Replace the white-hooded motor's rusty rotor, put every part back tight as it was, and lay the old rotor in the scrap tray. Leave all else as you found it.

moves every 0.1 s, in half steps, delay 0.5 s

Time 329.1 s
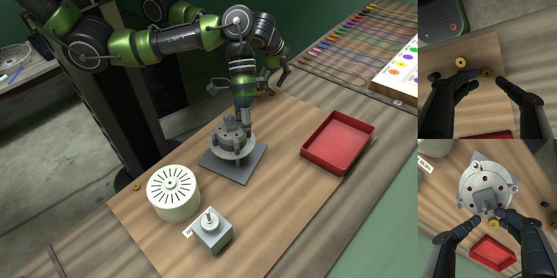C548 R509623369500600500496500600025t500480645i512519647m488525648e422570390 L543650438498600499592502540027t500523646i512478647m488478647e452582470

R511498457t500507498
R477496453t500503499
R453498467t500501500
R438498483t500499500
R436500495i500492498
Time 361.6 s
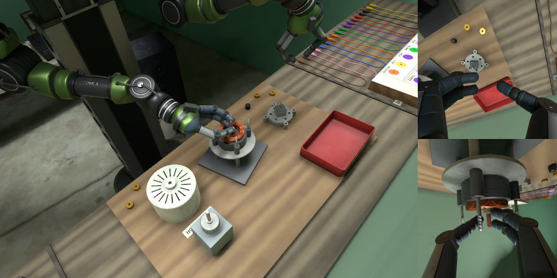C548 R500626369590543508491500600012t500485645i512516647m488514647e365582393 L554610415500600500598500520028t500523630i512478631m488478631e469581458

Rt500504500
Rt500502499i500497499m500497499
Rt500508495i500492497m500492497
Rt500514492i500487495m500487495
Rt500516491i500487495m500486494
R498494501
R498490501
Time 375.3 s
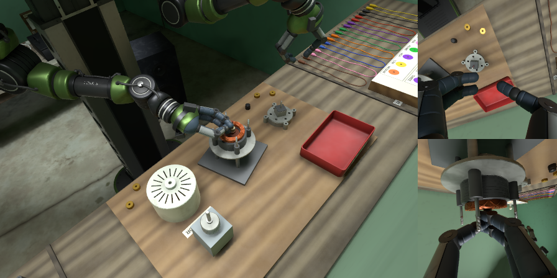C548 R500626369590542508491500600000t500497638i512489640m488489640e365582393 L554610415500600500598500520028t500523630i512478631m488478631e469581458

R498484501m500509504
Rt500493504i500508503m500508503
Rt500490505i500509504m500509504
Rt500487506i500511505m500511505
Rt500486505i500513505m500513505
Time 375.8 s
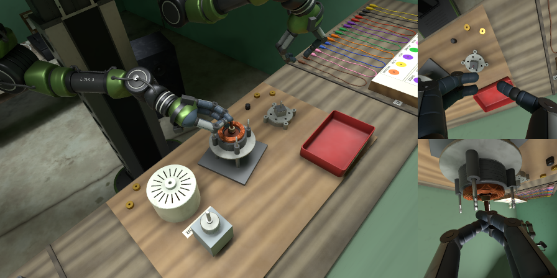C548 R499619370590542508491500600000t500498639i512490641m488490641e363581394 L554610415500600500598500521028t500523630i512478631m488478631e469581459

Rt500482506i500520506m500520506
Rt500478506i500527506m500527506
Rt500477507i500530507m500529507
Rt500476507m500529508
Rt500474508
hold
Ri500528510m500528510
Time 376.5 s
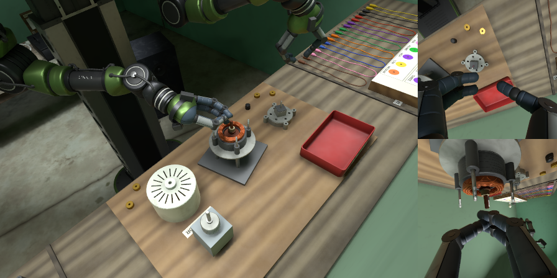C548 R499617370590542508491500600000t500501638i512492641m488492641e362581394 L554610415500600500598500520028t500523630i512478631m488478631e469581458

Rt500473508
hold
Rt500473508
Rt500473508i500529511m500529511
Rt500473508i500530511m500530511
Rt500473508
Rt500485504i500516504m500516504
Ri500504500
Rt500500501i500500499m500500499
Rt500501501i500499499m500499499
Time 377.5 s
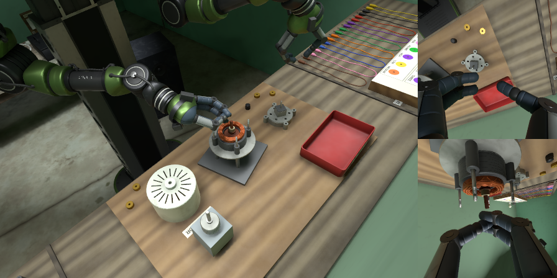C548 R499617369590542508491500600000t500501635i512495638m488495638e362581394 L554610415500600500598500520028t500523630i512478631m488478631e469581458

Rt500502501i500499499
Rt500502501i500499500m500499500
Ri500499500m500499500
Rt500501501i500499500
hold
R500500500t500503500i500497499m500497499
R503502501t500501500i500496499m500496499
R505506502t500508497i500491497m500491497
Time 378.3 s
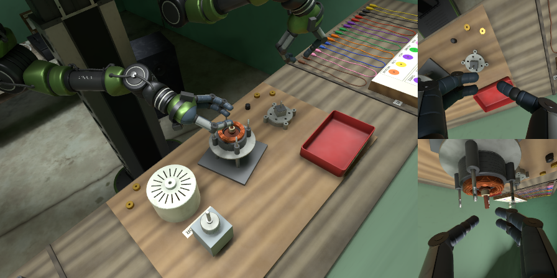C548 R499617369590542508491500600028t500477644i512522647m488522647e362581394 L554610415500600500598500520028t500523630i512478631m488478631e469581458

R503514503t500502499i500498499m500497499
R503522503t500508498i500494498m500493498
R501532502t500498501i500501501m500501501
R498536501t500505499i500496499m500496499
R498534501t500496502i500504501m500504501
R496526501i500503501m500504501
R498516501
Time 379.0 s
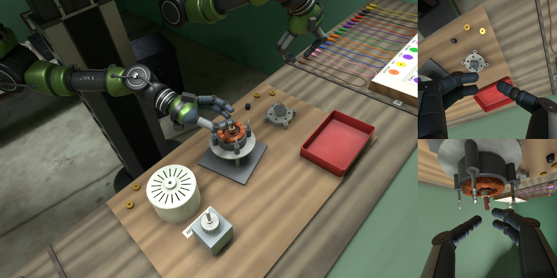C548 R500618370590542508491500600015t500483643i512515645m488515645e363582393 L554610415500600500598500520028t500523630i512478631m488478631e469581458

Ri500502501
R498502501
hold
hold
Rt500504500i500496500m500495500
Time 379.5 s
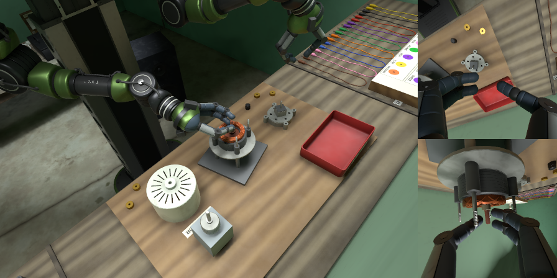C548 R500625370590542508491500600016t500483645i512516646m488516646e365582393 L554610415500600500598500520028t500523630i512478631m488478631e469581458

hold
Rt500505500
Rt500505500i500496500m500495500
Rt500504500i500496500m500495500
Rt500505500i500496500m500495500
Rt500505500i500501500m500495500
Rt500503499i500498499m500498499
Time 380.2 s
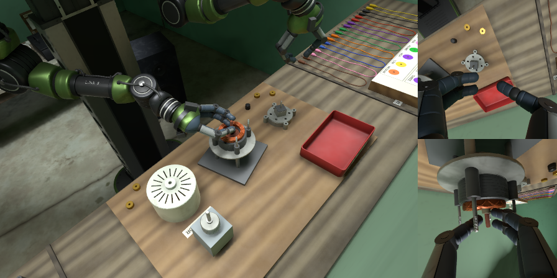C548 R500626370590542508491500600013t500484645i512514646m488514647e365582393 L554610415500600500598500520028t500523630i512478631m488478631e469581458

Rt500510495i500492497m500492496
Rt500516491i500486494m500487493
Rt500517491i500485494m500485493
Rt500517491m500485493
Rt500511495i500490497m500489496
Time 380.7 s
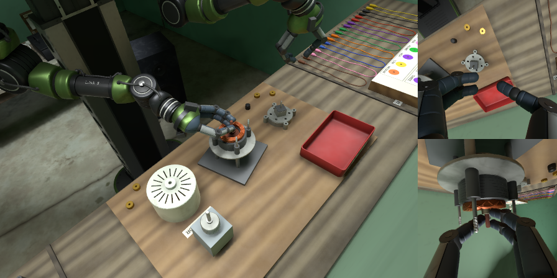C548 R500626370590542508491500600006t500489646i512513647m488510647e365582393 L554610415500600500598500520028t500523630i512478631m488478631e469581458

Ri500491497
Rm500489495
hold
hold
hold
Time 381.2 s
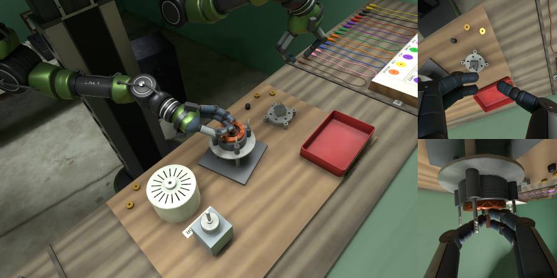C548 R500626370590542508491500600002t500490644i512510646m488509646e365582393 L554610415500600500598500520028t500523630i512478631m488478631e469581458

Rt500514494i500488496m500487494
R497498499t500520490i500484493m500482491
R497498497t500520489i500483493
hold
R499498496t500521488i500482492m500480489
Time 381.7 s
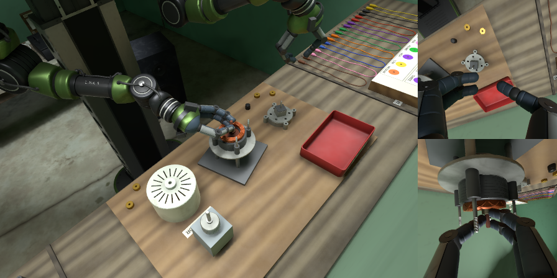C548 R500626370590542508491500600003t500490645i512511646m488509647e365582393 L554610415500600500598500520028t500523630i512478631m488478631e469581458

Rt500523486i500480490m500477487
Rt500525485i500477489m500475486
Rt500526484i500476488m500473484
hold
Rt500524485
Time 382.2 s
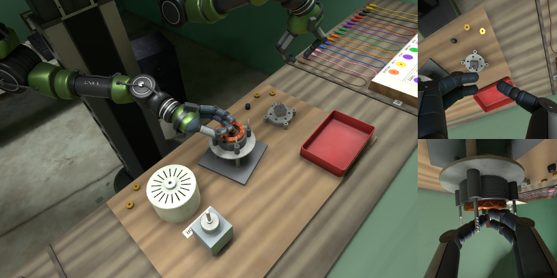C548 R500626369590542508491500600001t500492644i512510646m488509647e365582393 L554610415500600500598500520028t500523630i512478631m488478631e469581458

Rt500524485m500477487
R501496502
R501492502
R501490502
R501486502
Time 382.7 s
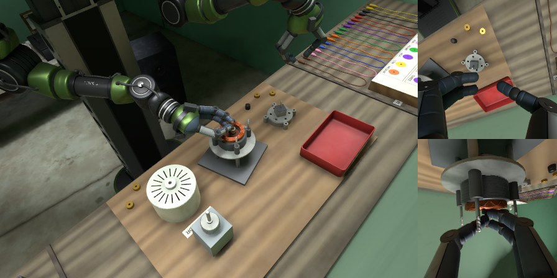C548 R500626369590542508491500600000t500495642i512508645m488508646e365582393 L554610415500600500598500520028t500523630i512478631m488478631e469581458

hold
hold
hold
R501488502
hold
hold
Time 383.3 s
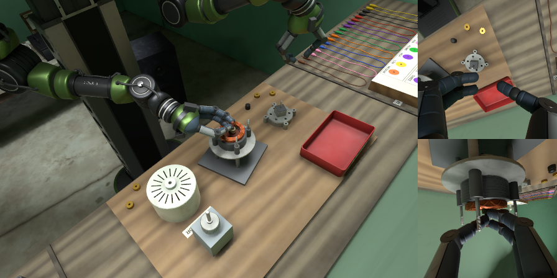C548 R500626369590543508491500600000t500495642i512508645m488508646e365582393 L554610415500600500598500520028t500523630i512478631m488478631e469581458

R503492501t500521487i500482490m500480489
R503496501t500509495i500492496m500491495
R503498501t500494501i500505500m500504499
R504500500t500488503i500509501m500509500
Rt500486504i500511502m500510501
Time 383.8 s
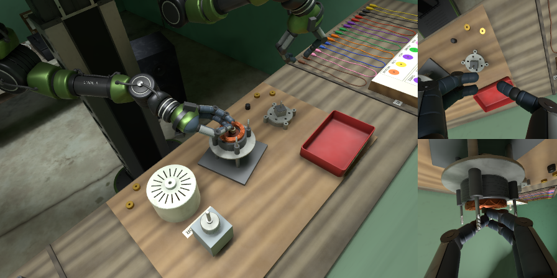C548 R500625369590543508491500600000t500494642i512507645m488507646e364582393 L554610415500600500598500520028t500523630i512478631m488478631e469581458

Rt500487504i500507502
Rt500495501i500503501m500503501
Rt500501500
R496500501
hold
hold
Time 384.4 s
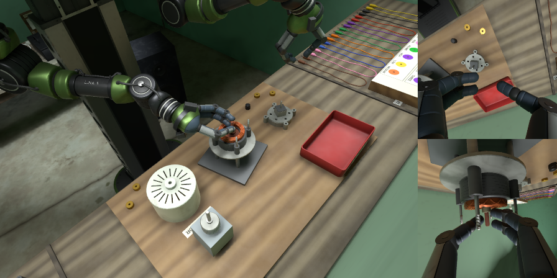C548 R500625369590542508491500600015t500483645i512515646m488515646e365582393 L554610415500600500598500521028t500523630i512478631m488478631e469581458

R500500500
R504500500
hold
hold
hold
hold
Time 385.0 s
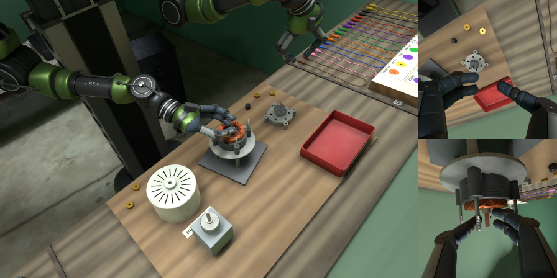C548 R500626369590542508491500600017t500482646i512517647m488517647e365582393 L554610415500600500598500520028t500523630i512478631m488478631e469581458

Rt500506500i500495500m500495500
hold
Rt500506500i500495500m500494500
Rt500506500i500499500m500494500
Rt500501500m500494500
Rm500494499
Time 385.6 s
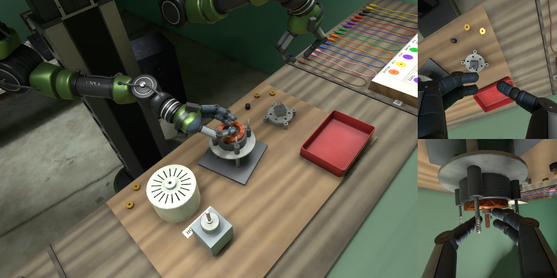C548 R501626369590542508491500600017t500483646i512517647m488517647e366582393 L554610415500600500598500520028t500523630i512478631m488478631e469581458

Rt500503499i500497499m500499499
Rt500512495i500491497m500494497
Rt500520490i500485494m500488494
Rt500525486i500480491m500483491
R498494501t500522488
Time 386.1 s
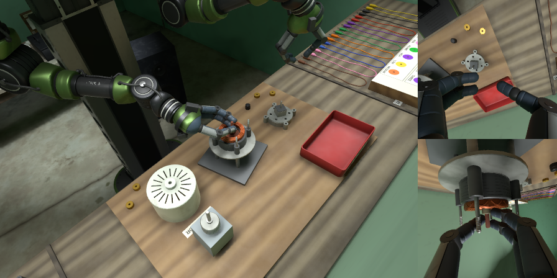C548 R501626369590542508491500600006t500488646i512514647m488509647e366582393 L554610415500600500598500520028t500523630i512478631m488478631e469581458

R498488501i500479490m500484492
R496482501m500485493
R496478501
R494482500t500518490
R492488501i500483492m500490495
Rt500516491
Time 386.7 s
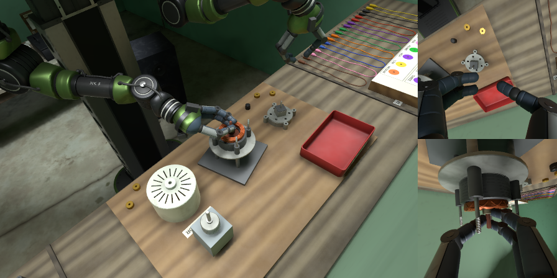C548 R501626369590542508491500600001t500492644i512514647m488507646e366582393 L554610415500600500598500520028t500523630i512478631m488478631e469581458

R489494500
hold
hold
hold
Rt500508496i500492496m500495497
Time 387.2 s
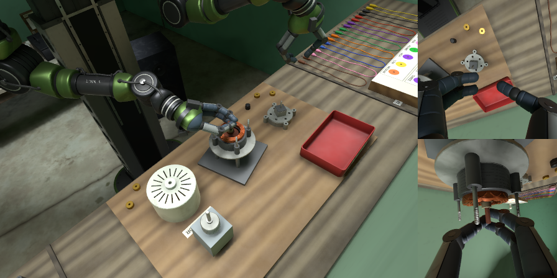C548 R502623369590542508491500600000t500496643i512509645m488501644e366582393 L555610415500600500598500521028t500523630i512478631m488478631e469581459

Rt500499500i500501500m500499500
Rt500498500i500502500m500501500
Rt500498500i500503500m500502500
Rt500498500i500503500m500504500
Rt500492500i500507500m500510501
Rt500489501i500508500m500511502
Rt500489501i500506500m500510502
Rt500494501i500501500m500507501
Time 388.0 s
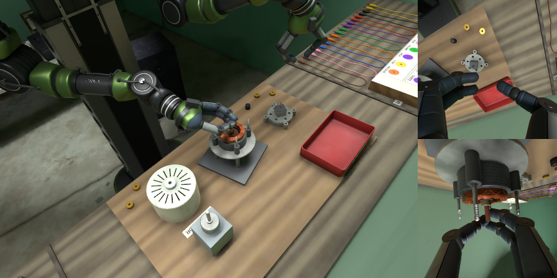C548 R502623369590542508491500600000t500494644i512511646m488502644e365582393 L554610415500600500598500520028t500523630i512478631m488478631e469581459

Rm500504501
hold
hold
R494500502m500501500
R490502502
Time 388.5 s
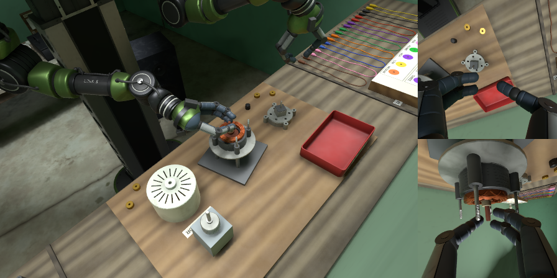C548 R501623369590542508491500600016t500483645i512519646m488513645e365582393 L554610415500600500598500520028t500523630i512478631m488478631e469581458

R488506502
R488508502
R493512503
R494514502
R496512501
hold
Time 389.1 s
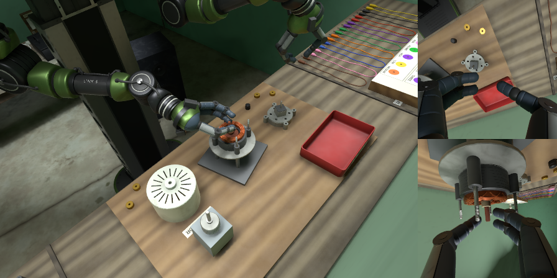C548 R500623369590542508491500600019t500481645i512518646m488517646e365582393 L554610415500600500598500520028t500523630i512478631m488478631e469581458

hold
hold
Ri500500501
hold
R500500500
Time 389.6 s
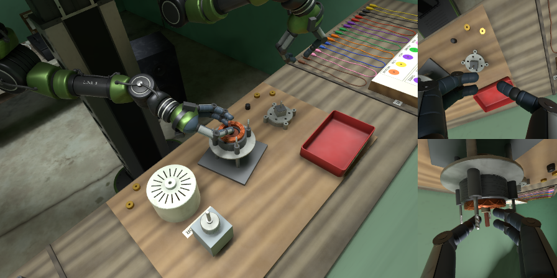C548 R499625369590542508491500600020t500481645i512518646m488517646e364582393 L554610415500600500598500520028t500523630i512478631m488478631e469581458

R502502499
hold
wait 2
Rt500504500i500496500m500497500
Ri500495500m500496500
Rt500504500i500495500m500496500
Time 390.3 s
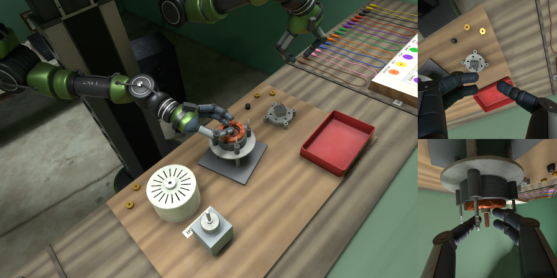C548 R499625369590542508491500600019t500481645i512517647m488517646e364582393 L554610415500600500598500520028t500523630i512478631m488478631e469581458

Rt500504500i500495500m500496500
Rt500504500i500498500m500496500
R497498499t500504500i500500499m500496500
Rt500499500i500500499m500496500
Rt500499500m500496500
R498498501m500495500
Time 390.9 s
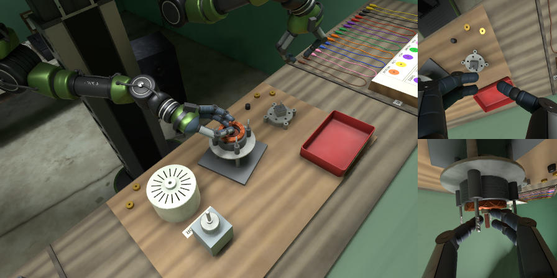C548 R500626369590542508491500600012t500485645i512513647m488514646e365582393 L554610415500600500598500520028t500523630i512478631m488478631e469581458

Rt500508497i500495498m500495498
Rt500521489i500484493m500485492
Rt500530482i500477489m500478487
Rt500526485i500481491m500479488
Rt500521489i500484493m500481490
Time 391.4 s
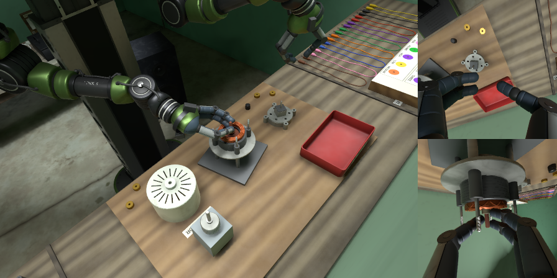C548 R500626369590542508491500600008t500486646i512513646m488509647e365582393 L554610415500600500598500520028t500523630i512478631m488478631e469581458

Rt500522488i500481491m500477487
Rt500523486i500480490
Rt500526483i500478488m500475485
Rt500526482
hold
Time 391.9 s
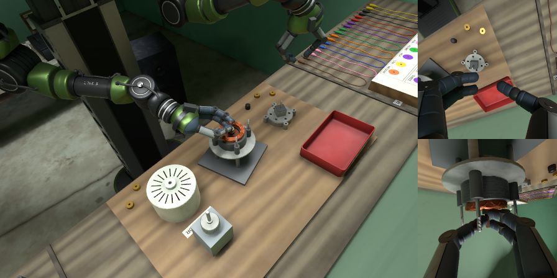C548 R499626369590542508491500600000t500493642i512509645m488509647e364582393 L554610415500600500598500520028t500523630i512478631m488478631e469581458

Rt500526483
Rt500518489i500485492m500483490
Rt500501499i500498499m500497497
Rt500489503i500508502m500508500
Rt500487504i500510502m500510501
Rt500485504i500510502m500510501
Rt500491503i500505501m500505501
Rt500498501
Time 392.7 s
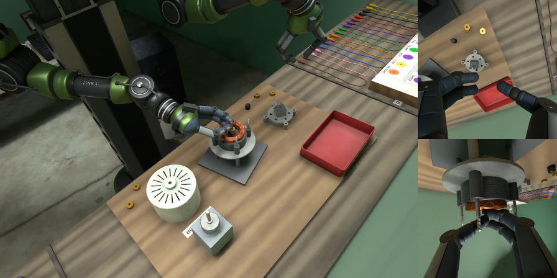C548 R499626369590542508491500600000t500494642i512508644m488508646e364582393 L554610415500600500598500520028t500523630i512478631m488478631e469581458

R496496501m500499500
R496476501t500503500m500499500
R498454501
R500436500500500504500t500501499
R500434500499500509500
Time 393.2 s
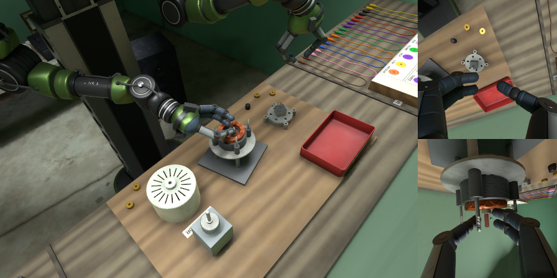C548 R500626369590542508491500600021t500479646i512517646m488518647e365582393 L554610415500600500598500521028t500523630i512478631m488478631e469581458

R503448501500500522500
R504466500500498534500
R507482502500498545500
R507490502501498551500
R508494503499498554500
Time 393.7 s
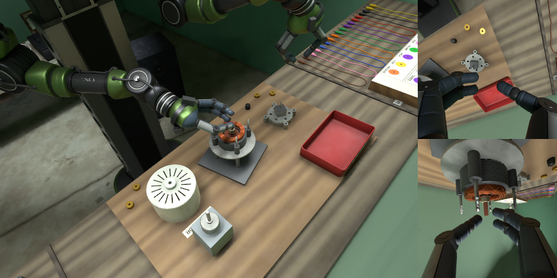C548 R500619369590543508491500600018t500482646i512517646m488517647e364582393 L554610415500600500598500520028t500523630i512478631m488478631e469581458

R506496504499496554500
R508498503499496554500
R509498501501496553500
R509498501501498553500
R507498502499498554500
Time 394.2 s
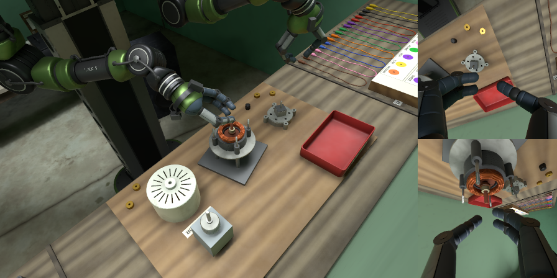C548 R501614368576564508492498600018t500482645i512517646m488517647e370582393 L554610415500600500598500520028t500523630i512478631m488478631e469581458

R507498502499498554500
R506496500499498552500
R506498500499498552500
R506498500499498552500
R509498501499498554500
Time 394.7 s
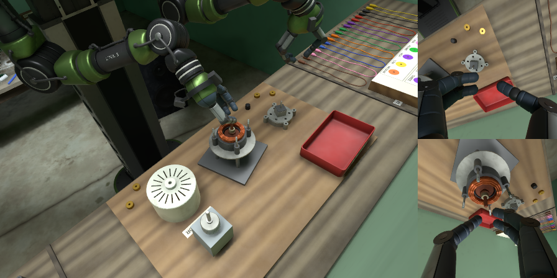C548 R502615369549587509491495599018t500482645i512517646m488517647e387582391 L554610415500600500598500520028t500523630i512478631m488478631e469581458

R509498501500500549500
R504498500499500537500
hold
hold
hold
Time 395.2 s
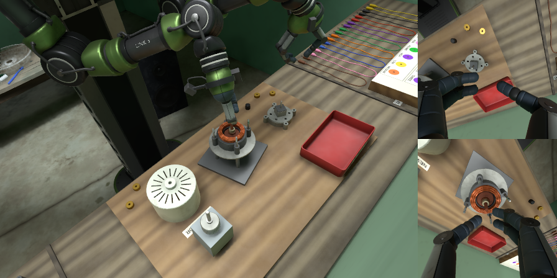C548 R503615369515599508491493599018t500482645i512517646m488517647e407577389 L554610415500600500598500520028t500523630i512478631m488478631e469581459

hold
hold
R499502498
R501506497
R501516497
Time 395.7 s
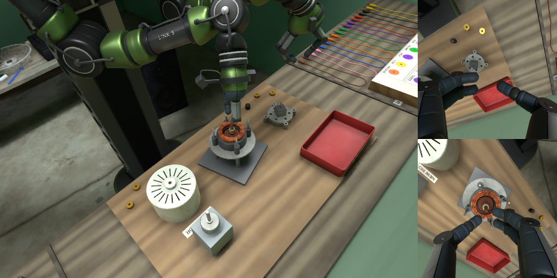C548 R504615369495600508493492599018t500482645i512517646m488517647e420571389 L554610415500600500598500520028t500523630i512478631m488478631e469581459

R499526498
R497534499
R496538500
R496534500
R496530501
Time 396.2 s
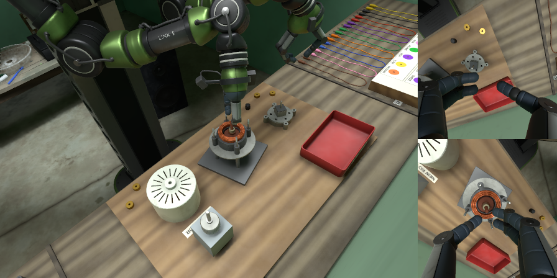C548 R504616369495600508493492599018t500482645i512517646m488517647e420571389 L554610415500600500598500520028t500523630i512478631m488478631e469581459

R498520501
hold
hold
hold
hold
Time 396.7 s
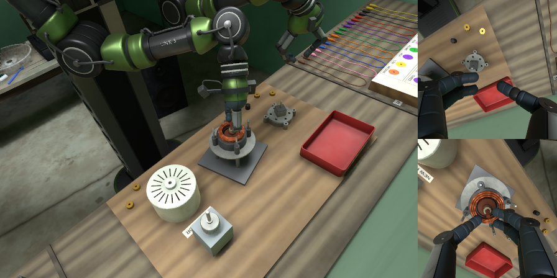C548 R504623368495600508493492599018t500482645i512517646m488517647e419571388 L554610415500600500598500520028t500523630i512478631m488478631e469581459

R496498500
hold
R496498500
R496498500
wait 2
Rt500504500i500496500m500495500
hold
Ri500495500m500495500
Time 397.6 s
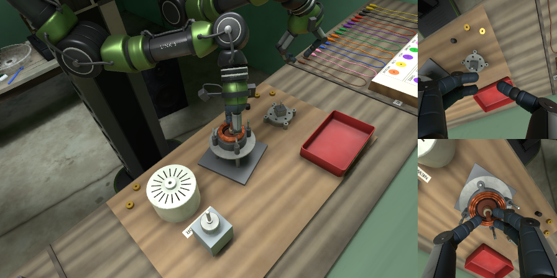C548 R504625368495600508493492599018t500482645i512517646m488517647e419572389 L554610415500600500598500520028t500523630i512478631m488478631e469581459

Rt500504500i500495500m500495500
Rt500504500i500495500m500495500
Rt500504500i500495500m500495500
Rt500504501i500501500m500495500
Rt500504501i500501500m500495500
R497498499t500505500
R497494499t500504498i500494498m500496498
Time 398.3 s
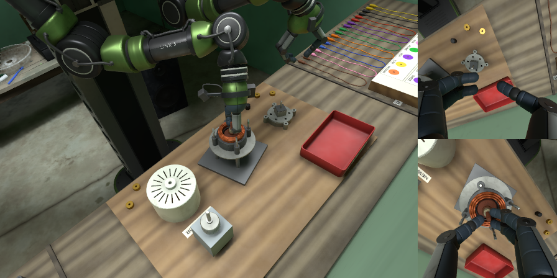C548 R504625368495600508493492599008t500487645i512512647m488511647e419572388 L554610415500600500598500520028t500523630i512478631m488478631e469581459

R496490501t500511494i500488496m500492496
R496488501t500513492i500485494m500490494
R496488501
Rt500513492i500485493m500491495
Rt500515492i500483492m500490495
